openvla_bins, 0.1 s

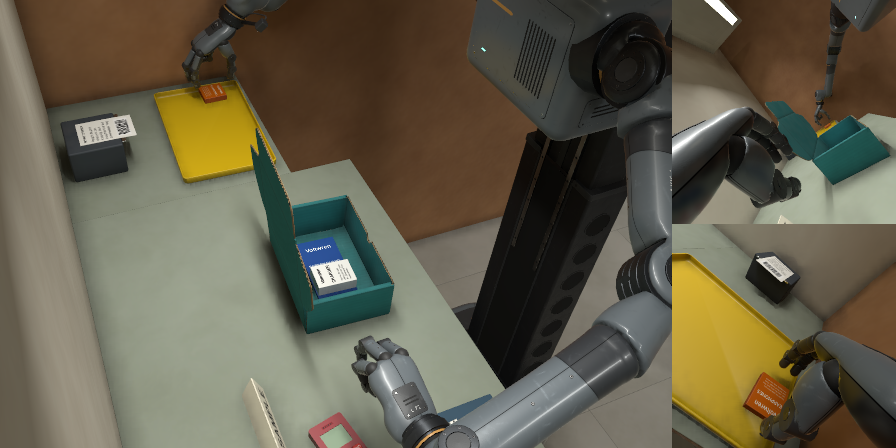R -293 -351 1647, -5 71 70, -90 27 -33, 68, tips 17 5 123, 27 90 125, 6 90 125, -13 40 66. L 56 206 968, -38 5 92, 30 95 7, 30, tips 17 -24 124, 26 -70 125, 6 -70 125, -13 -40 67. Base. Camera 979, 5 -71 -70

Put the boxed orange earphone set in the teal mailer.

127 133 132 127 128 130 182 128 128 128 128 128 128 128 129 128 128 128 128 128 128 128 128 128 128 79 128 128 128 128 128 128 128 128 128 128 128 128 128 128 128
